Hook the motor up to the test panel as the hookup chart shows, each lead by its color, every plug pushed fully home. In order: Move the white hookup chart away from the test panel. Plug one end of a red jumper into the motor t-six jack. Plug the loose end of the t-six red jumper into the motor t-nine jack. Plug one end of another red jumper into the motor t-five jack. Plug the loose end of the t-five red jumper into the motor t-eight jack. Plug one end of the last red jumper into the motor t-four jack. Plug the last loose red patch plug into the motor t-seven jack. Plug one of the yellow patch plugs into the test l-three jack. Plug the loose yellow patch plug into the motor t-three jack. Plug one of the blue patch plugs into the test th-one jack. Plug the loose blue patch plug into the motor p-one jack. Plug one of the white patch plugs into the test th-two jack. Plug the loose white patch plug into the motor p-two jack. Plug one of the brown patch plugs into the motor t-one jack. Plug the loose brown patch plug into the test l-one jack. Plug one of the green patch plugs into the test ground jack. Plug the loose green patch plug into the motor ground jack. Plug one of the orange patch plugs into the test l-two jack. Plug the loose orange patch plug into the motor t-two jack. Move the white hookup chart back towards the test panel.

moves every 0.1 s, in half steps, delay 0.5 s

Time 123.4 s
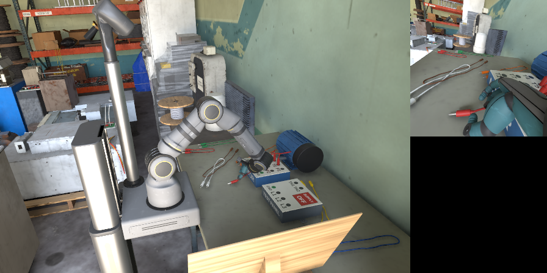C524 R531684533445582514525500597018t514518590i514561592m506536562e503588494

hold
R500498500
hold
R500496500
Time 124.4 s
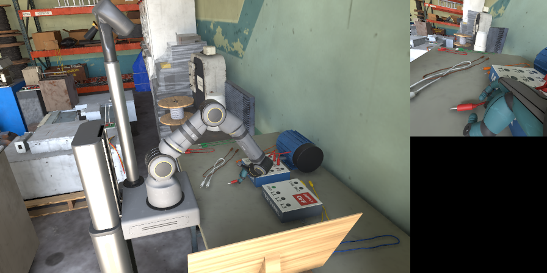C524 R531687533445582514525500597018t514518590i514561592m506536562e504589494

R495506514497464480500
R493508518496452470500
R491512521498446466500
R489514521500446466500
R489520515501458474500e493504524
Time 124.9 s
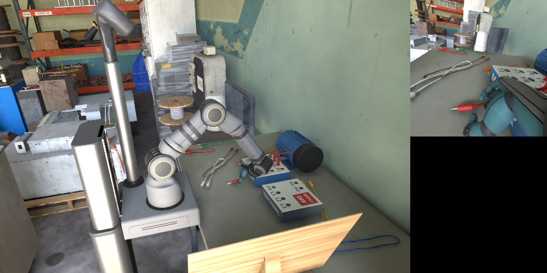C524 R531687533446583512522500598018t514518590i514561592m506536562e504589494

R486524509501470482500
R488524503
R490520499
hold
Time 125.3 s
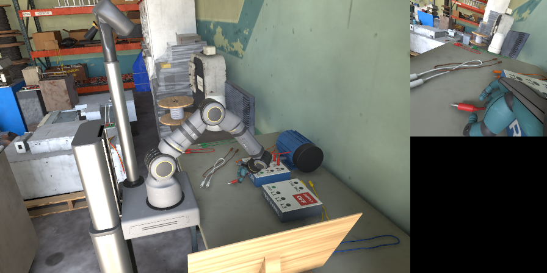C524 R530689535458591499497500600018t514518590i514561592m506536562e503590497

R496506498
hold
hold
hold
